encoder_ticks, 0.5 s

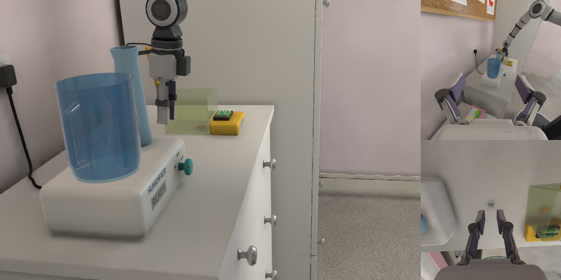R joints 112 5 86 -4 -20 2, 622 -287 885, 11 0 -99, -5 -100 0, 24. L joints 148 66 100 34 -61 54, 520 368 1175, 36 -93 -8, -93 -37 4, 96. Torso joints 743. Camera 318 572 1143, 23 -92 -33, -97 -22 -6
3327,2108,3023,1998,1816,2069,24,3736,2801,3191,2436,1357,2658,96,743

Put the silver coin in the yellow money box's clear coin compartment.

3261,2105,2967,2013,1825,2057,43,3735,2800,3190,2437,1357,2657,96,743
